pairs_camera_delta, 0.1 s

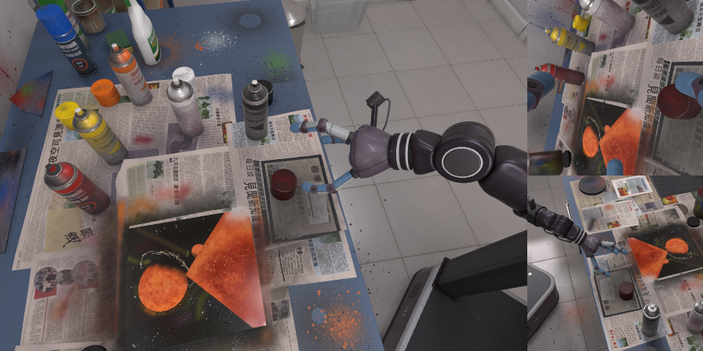R 93 -46 578, -79 -5 62, 48 58 66, 118, tips 0 -67 147, 58 33 146, -58 33 147. Camera 715, 0 -46 -89

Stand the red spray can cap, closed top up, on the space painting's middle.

position x=+0 y=+13 z=+25 rotation rx=+0.0 ry=+0.0 rz=+0.0 grip=-1 thumb thumb_x=+0 thumb_y=+0 thumb_z=+0 index index_x=+0 index_y=+0 index_z=+0 middle middle_x=+0 middle_y=+0 middle_z=+0
